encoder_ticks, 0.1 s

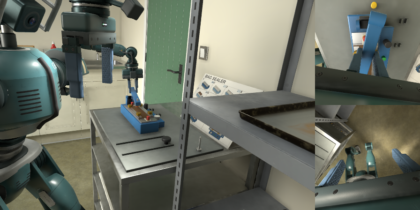R joints 152 36 -120 97 -42 96 -129, 379 -173 383, 0 0 -100, 0 -100 0, 110. L joints 54 126 -64 107 -71 76 98, 217 589 166, 7 0 -100, 91 40 7, 25. Torso joints 361. Base. Camera 577 -549 481, -18 93 -31, 98 21 5
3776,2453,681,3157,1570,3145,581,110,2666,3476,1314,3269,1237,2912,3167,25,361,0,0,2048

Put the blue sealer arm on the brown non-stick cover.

3776,2453,681,3157,1570,3145,581,110,2641,3482,1323,3267,1251,2901,3309,0,362,0,0,2048
